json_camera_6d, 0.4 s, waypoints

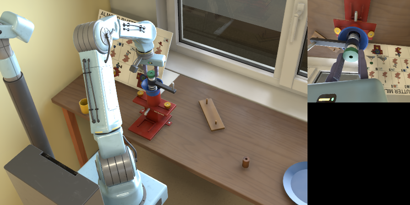R -27 -124 1643, 7 73 69, -96 -15 25, 35. Camera 1295, -7 -73 -68
{"arm": {"position": [-0.027, -0.124, 1.643], "rotation": [-0.286, 0.673, -0.683, -0.956, -0.148, 0.254], "gripper": 0.035}}

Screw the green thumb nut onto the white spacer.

{"arm": {"position": [-0.015, -0.132, 1.650], "rotation": [-0.947, 0.265, -0.182, -0.314, -0.636, 0.705], "gripper": 0.000}}
